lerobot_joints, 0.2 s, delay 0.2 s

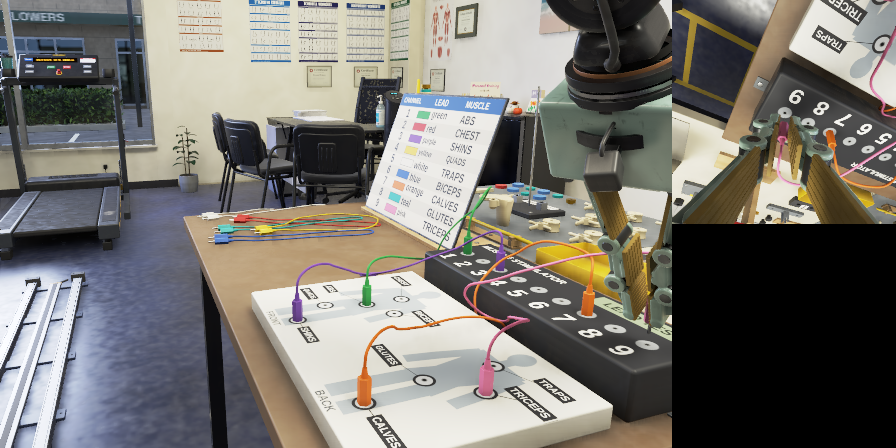R joints 46 74 38 28 60 -79, 934 -726 899, 42 16 -89, -35 94 0, 12. Torso joints 164. Base. Camera 454 -1122 1117, 33 91 -25, 94 -34 0
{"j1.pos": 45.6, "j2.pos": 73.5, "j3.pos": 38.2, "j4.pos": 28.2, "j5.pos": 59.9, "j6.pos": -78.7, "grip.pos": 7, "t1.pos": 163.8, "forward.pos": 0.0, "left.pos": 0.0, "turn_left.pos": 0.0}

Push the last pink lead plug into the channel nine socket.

{"j1.pos": 45.7, "j2.pos": 74.1, "j3.pos": 38.5, "j4.pos": 28.6, "j5.pos": 59.2, "j6.pos": -79.3, "grip.pos": 4, "t1.pos": 163.7, "forward.pos": -0.1, "left.pos": -0.2, "turn_left.pos": 0.0}
